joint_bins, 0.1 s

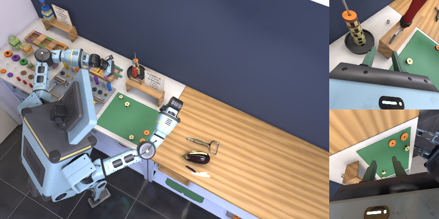R joints 114 21 -62 48 91 -115 -74, 611 -204 181, -26 26 -93, -94 -30 18, 44. L joints 137 60 -114 104 -86 32 7, 619 253 167, 61 -47 -64, -61 -79 0, 46. Torso joints 411. Base. Camera 100 -737 1612, 35 34 -87, 77 -64 5

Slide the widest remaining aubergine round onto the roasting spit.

128 128 128 128 128 128 128 102 127 131 128 143 112 129 143 106 128 128 128 128
